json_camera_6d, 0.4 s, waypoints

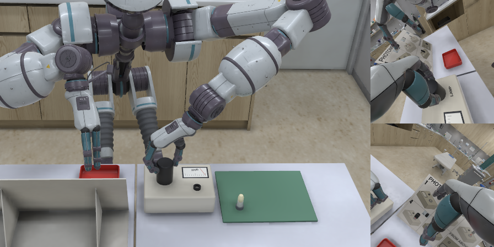R -267 70 1520, -5 81 58, 25 57 -78, 119, tips 21 -14 152, 30 130 154, 6 130 155. L -63 123 1661, -5 81 58, 94 -15 30, 44, tips 23 -25 153, 30 -89 155, 6 -89 155. Camera 1935, 5 -81 -58
{"right": {"position": [-0.267, 0.070, 1.520], "rotation": [0.968, -0.108, 0.228, 0.248, 0.571, -0.783], "gripper": 0.119, "thumb": [0.021, -0.014, 0.152], "index": [0.030, 0.130, 0.154], "middle": [0.006, 0.130, 0.155]}, "left": {"position": [-0.063, 0.123, 1.661], "rotation": [-0.331, -0.566, 0.755, 0.942, -0.153, 0.298], "gripper": 0.044, "thumb": [0.023, -0.025, 0.153], "index": [0.030, -0.089, 0.155], "middle": [0.006, -0.089, 0.155]}}

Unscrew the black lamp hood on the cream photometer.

{"right": {"position": [-0.267, 0.070, 1.519], "rotation": [0.968, -0.108, 0.228, 0.248, 0.571, -0.783], "gripper": 0.119, "thumb": [0.021, -0.014, 0.152], "index": [0.030, 0.130, 0.154], "middle": [0.006, 0.130, 0.155]}, "left": {"position": [-0.063, 0.125, 1.659], "rotation": [-0.580, -0.492, 0.650, 0.814, -0.302, 0.497], "gripper": 0.030, "thumb": [0.021, -0.043, 0.149], "index": [0.029, -0.077, 0.153], "middle": [0.006, -0.083, 0.152]}}
